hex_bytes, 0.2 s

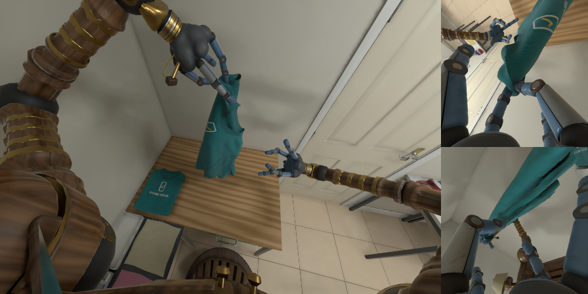R 241 597 434, -97 -21 16, -16 0 -99, 56, tips 0 -38 179, 146 0 157, 0 38 179, -140 0 163. L 1 223 490, 62 74 24, -74 66 -13, 0, tips 0 10 178, 116 0 177, 7 -9 180, -116 0 177. Base. Head 11 49. Camera 1876, 0 76 65, 100 0 0

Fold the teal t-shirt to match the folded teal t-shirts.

8027FC802800800800B6D8008008008008008008008008008008008007F9802802800800800FFF800800800800800800800800800800800800800800800800800
